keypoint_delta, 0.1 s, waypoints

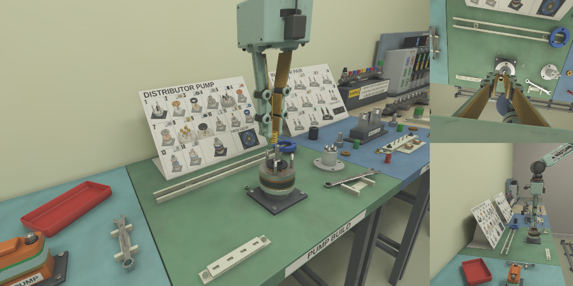R 112 149 447, -2 100 0, 86 2 51, 17. Base. Camera 344, -3 37 93, 100 9 0

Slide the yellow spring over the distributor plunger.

R510507509509501504501499499 B500500500
